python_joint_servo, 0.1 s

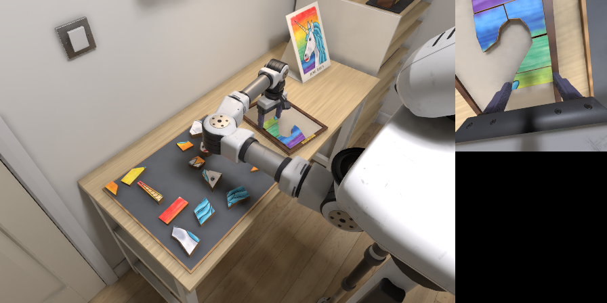R joints -12 90 91 96 90 89 104, 672 -314 31, 0 1 -100, 15 99 1, 84. Torso joints 531. Base. Camera 188 458 842, 45 -49 -74, -74 -67 0
arm.servo_j([-0.207, 1.573, 1.591, 1.676, 1.573, 1.555, 1.819])
arm.gripper.move(0.084)
torso.move(0.531)
base.move(0.000, 0.000, 0.000)

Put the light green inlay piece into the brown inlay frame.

arm.servo_j([-0.206, 1.571, 1.597, 1.677, 1.579, 1.552, 1.817])
arm.gripper.move(0.074)
